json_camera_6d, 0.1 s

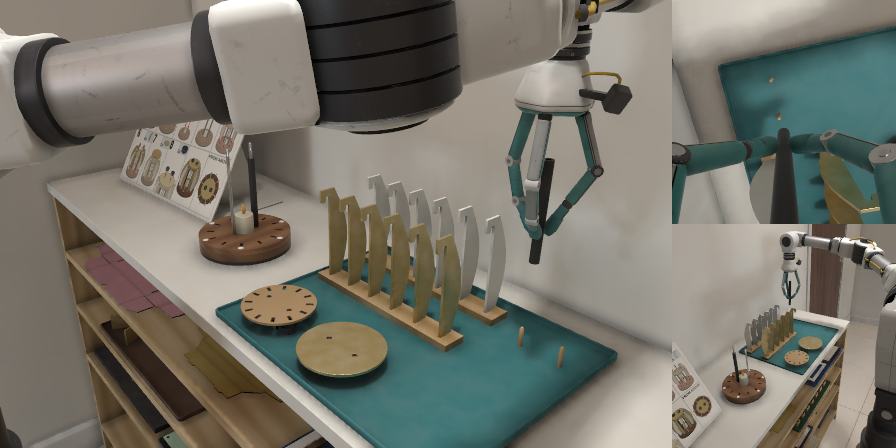R 249 3 728, 2 92 39, -100 0 5, 8, tips 0 -11 199, 10 5 199, -8 4 199. Base. Camera 478, -1 -92 -39
{"arm": {"position": [0.249, 0.003, 0.728], "rotation": [-0.042, 0.390, -0.920, -0.999, 0.000, 0.045], "gripper": 0.008, "thumb": [0.000, -0.011, 0.199], "index": [0.010, 0.005, 0.199], "middle": [-0.008, 0.004, 0.199]}, "base": [0.000, 0.000, 0.000]}

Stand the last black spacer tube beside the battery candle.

{"arm": {"position": [0.194, -0.041, 0.754], "rotation": [-0.041, 0.388, -0.921, -0.999, -0.005, 0.043], "gripper": 0.000, "thumb": [0.000, -0.006, 0.197], "index": [0.000, -0.001, 0.195], "middle": [0.002, 0.000, 0.195]}, "base": [0.000, 0.000, 0.000]}
